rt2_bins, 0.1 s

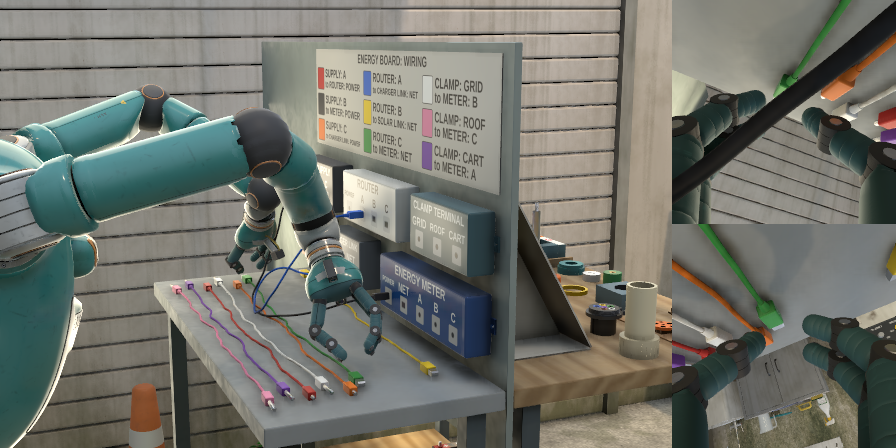R 536 -247 48, 4 -67 -74, 93 -25 27, 26, tips 0 -22 145, 12 21 146, -12 21 147. L 534 345 47, 3 67 -74, -93 -25 -26, 25, tips 0 22 145, 12 -21 147, -12 -21 147. Base. Camera 27 -1535 510, 34 92 -19, 94 -35 -1

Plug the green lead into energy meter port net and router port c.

0 128 128 128 128 128 128 202 128 128 128 128 128 128 128 128 128 128 130 129 128 128 128 204 128 128 128 128 128 128 128 128 128 128 128 128
